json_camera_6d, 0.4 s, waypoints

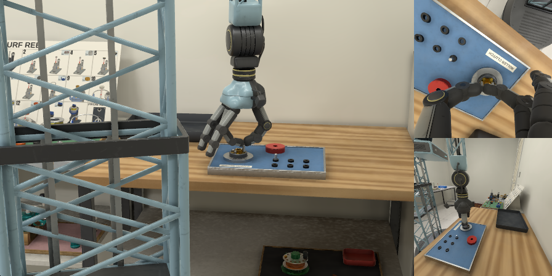R 96 17 1830, 0 96 28, -93 10 -35, 0, tips 0 -14 158, 30 105 171, 0 9 161, -30 105 171. Camera 580, -1 -96 -28
{"arm": {"position": [0.096, 0.017, 1.830], "rotation": [0.361, 0.256, -0.897, -0.932, 0.102, -0.347], "gripper": 0.000, "thumb": [0.000, -0.014, 0.158], "index": [0.030, 0.105, 0.171], "middle": [0.000, 0.009, 0.161], "ring": [-0.030, 0.105, 0.171]}}

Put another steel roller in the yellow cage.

{"arm": {"position": [0.096, 0.024, 1.832], "rotation": [0.362, 0.256, -0.897, -0.932, 0.103, -0.347], "gripper": 0.000, "thumb": [0.000, -0.012, 0.157], "index": [0.030, 0.106, 0.170], "middle": [0.000, 0.005, 0.159], "ring": [-0.030, 0.105, 0.171]}}
